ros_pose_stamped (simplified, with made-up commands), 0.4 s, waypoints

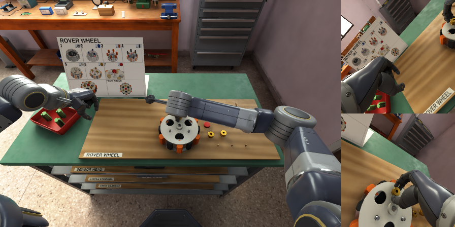R 518 -37 95, 0 0 -100, 96 -28 0, 24, tips 16 27 124, 24 66 125, 6 64 125, -10 43 56, -22 41 51. L 474 297 173, 0 0 -100, -96 26 0, 17, tips 15 -25 124, 15 -69 126, 6 -43 74, -10 -40 66, -21 -39 59. Base. Head 0 52. Camera 109 2 638, 61 0 -79, 0 -100 0
right_pose: {position: {x: 0.5177, y: -0.0369, z: 0.0949}, orientation: {x: 0.799, y: 0.601, z: 0.001, w: 0.000}}
right_gripper: {position: 0.0238}
right_thumb: {thumb_x: 0.0165, thumb_y: 0.0267, thumb_z: 0.1243}
right_index: {index_x: 0.0235, index_y: 0.0665, index_z: 0.1248}
right_middle: {middle_x: 0.0057, middle_y: 0.0645, middle_z: 0.1252}
right_ring: {ring_x: -0.0100, ring_y: 0.0427, ring_z: 0.0560}
right_little: {little_x: -0.0217, little_y: 0.0415, little_z: 0.0509}
left_pose: {position: {x: 0.4741, y: 0.2967, z: 0.1734}, orientation: {x: -0.607, y: 0.795, z: 0.000, w: 0.002}}
left_gripper: {position: 0.0165}
left_thumb: {thumb_x: 0.0146, thumb_y: -0.0248, thumb_z: 0.1240}
left_index: {index_x: 0.0154, index_y: -0.0693, index_z: 0.1258}
left_middle: {middle_x: 0.0061, middle_y: -0.0434, middle_z: 0.0743}
left_ring: {ring_x: -0.0100, ring_y: -0.0403, ring_z: 0.0660}
left_little: {little_x: -0.0215, little_y: -0.0390, little_z: 0.0595}
base: {forward: 0.0000, left: 0.0000, turn_left: 0.000}
head: {pan: 0.002, tilt: 0.907}

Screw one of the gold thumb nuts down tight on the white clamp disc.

right_pose: {position: {x: 0.5169, y: -0.0371, z: 0.0945}, orientation: {x: 0.485, y: 0.875, z: 0.000, w: -0.002}}
right_gripper: {position: 0.0284}
right_thumb: {thumb_x: 0.0164, thumb_y: 0.0254, thumb_z: 0.1243}
right_index: {index_x: 0.0236, index_y: 0.0678, index_z: 0.1249}
right_middle: {middle_x: 0.0057, middle_y: 0.0686, middle_z: 0.1252}
right_ring: {ring_x: -0.0100, ring_y: 0.0407, ring_z: 0.0605}
right_little: {little_x: -0.0212, little_y: 0.0395, little_z: 0.0543}
left_pose: {position: {x: 0.4741, y: 0.2968, z: 0.1734}, orientation: {x: -0.607, y: 0.795, z: 0.000, w: 0.002}}
left_gripper: {position: 0.0168}
left_thumb: {thumb_x: 0.0145, thumb_y: -0.0249, thumb_z: 0.1240}
left_index: {index_x: 0.0153, index_y: -0.0690, index_z: 0.1257}
left_middle: {middle_x: 0.0060, middle_y: -0.0435, middle_z: 0.0746}
left_ring: {ring_x: -0.0101, ring_y: -0.0405, ring_z: 0.0660}
left_little: {little_x: -0.0213, little_y: -0.0391, little_z: 0.0600}
base: {forward: 0.0001, left: 0.0001, turn_left: 0.001}
head: {pan: 0.003, tilt: 0.907}
